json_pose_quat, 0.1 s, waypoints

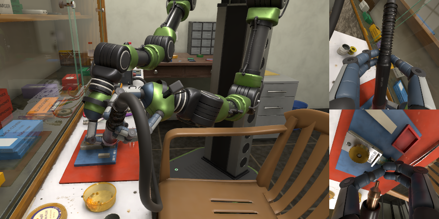R 678 194 21, -11 15 -98, -97 -22 7, 0, tips 0 -7 129, 12 6 130, -12 5 130. L 729 347 161, 98 17 -13, 21 -66 72, 20, tips 0 19 145, 12 -17 145, -12 -19 145. Base. Camera 891 711 348, -56 -74 -38, -80 60 2
{"right": {"position": [0.678, 0.194, 0.021], "rotation": [0.027, -0.777, 0.623, 0.089], "gripper": 0.000, "thumb": [0.000, -0.007, 0.129], "index": [0.012, 0.006, 0.130], "middle": [-0.012, 0.005, 0.130]}, "left": {"position": [0.729, 0.347, 0.161], "rotation": [0.206, 0.663, 0.356, 0.626], "gripper": 0.020, "thumb": [0.000, 0.019, 0.145], "index": [0.012, -0.017, 0.145], "middle": [-0.012, -0.019, 0.145]}, "base": [0.000, 0.000, 0.000]}

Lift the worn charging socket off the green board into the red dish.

{"right": {"position": [0.679, 0.194, 0.022], "gripper": 0.006, "thumb": [0.000, -0.012, 0.130], "index": [0.012, 0.011, 0.131], "middle": [-0.012, 0.011, 0.131]}, "left": {"position": [0.730, 0.348, 0.165], "rotation": [0.205, 0.665, 0.355, 0.624], "gripper": 0.006, "thumb": [0.000, -0.009, 0.132], "index": [0.012, 0.003, 0.137], "middle": [-0.012, 0.009, 0.131]}, "base": [0.000, 0.000, -0.001]}
